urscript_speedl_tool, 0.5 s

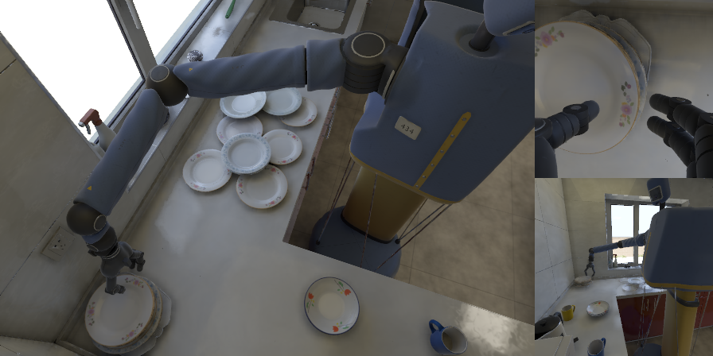R -493 1109 279, -5 98 -17, 30 18 94, 61, tips 0 -42 177, 15 41 178, -15 41 178. Base. Camera 1253, -2 86 51, 100 2 0

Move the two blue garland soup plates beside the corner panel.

speedl(in_tool([-0.171, 0.030, -0.061, 0.66, 0.01, 0.00]), a=5)
rq_move(198)
set_thumb([0.000, 0.029, 0.001])
set_index([0.000, -0.029, 0.000])
set_middle([0.000, -0.027, 0.000])
set_base([0.000, 0.000, 0.000])
